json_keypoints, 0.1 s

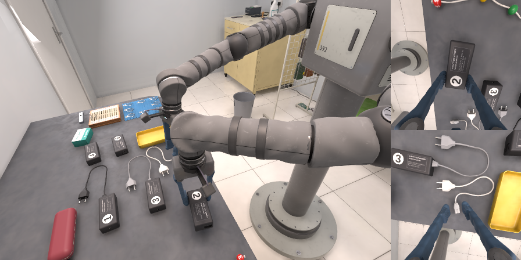R 698 29 58, 12 6 -99, 46 -89 0, 32. L 654 248 53, 0 -2 -100, 100 0 0, 49. Camera 690 587 562, -12 -78 -61, -98 20 -7
{"right": {"points": [683.2, 21.5, 177.0, 686.2, 52.1, 58.1, 710.0, 6.0, 58.2]}, "left": {"points": [653.6, 250.8, 172.7, 688.2, 248.1, 52.9, 619.5, 247.8, 52.7]}}

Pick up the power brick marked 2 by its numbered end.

{"right": {"points": [683.1, 21.6, 177.1, 686.1, 52.2, 58.2, 710.0, 6.1, 58.3]}, "left": {"points": [641.1, 235.5, 161.7, 667.4, 222.8, 41.7, 611.7, 241.8, 41.9]}}
